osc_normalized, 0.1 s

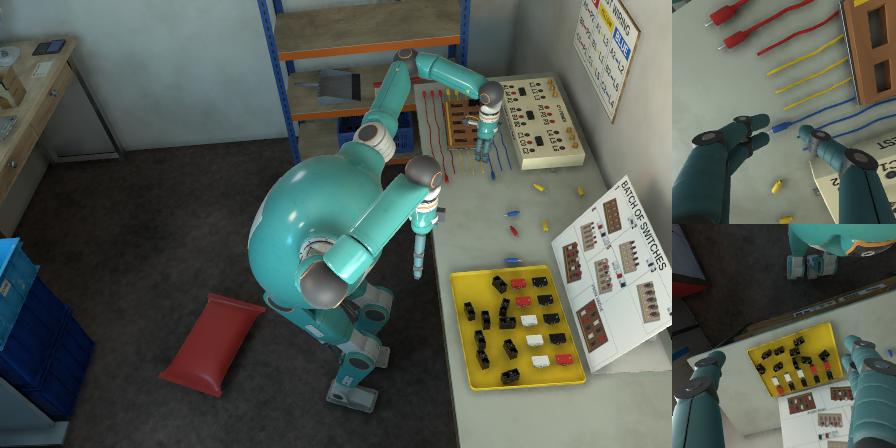R 319 -190 1153, 0 0 -100, 0 100 0, 126, tips 0 -75 146, 12 74 147, -12 74 147. L 400 429 908, 0 -1 -100, 20 98 -1, 31, tips 0 25 145, 12 -24 147, -12 -24 147. Base. Camera 484 -1022 2188, -28 62 -74, 95 28 -12

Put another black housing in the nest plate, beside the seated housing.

[0.000, 0.000, 0.000, 0.000, 0.000, 0.000, -1.00, 0.000, 0.000, 0.000, 0.000, 0.000, 0.000, 0.000, 0.000, 0.000, 0.036, -0.167, -0.002, 0.012, 0.001, -0.053, 0.50, 0.000, 0.000, 0.000, 0.000, 0.000, 0.000, 0.000, 0.000, 0.000, 0.000, 0.000, 0.000]
